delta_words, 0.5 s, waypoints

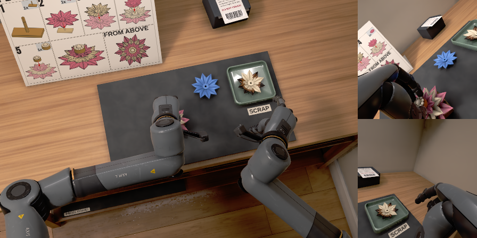R 246 1137 413, -16 90 41, 70 -19 69, 58, tips 16 -4 124, 28 97 125, 6 44 75, -13 40 66. L -8 1194 426, -1 100 4, 8 4 -100, 17, tips 17 -30 123, 25 -64 124, 6 -63 124, -13 -40 62. Camera 1280, 1 94 33, 100 -1 0

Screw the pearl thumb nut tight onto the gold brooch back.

R down 1 away 1 tipaway 0 close 1t500500500i500499500m500500500r500500500 L left 2 down 3 cw 58 close 15t501492498i500505498m500503499r500499496
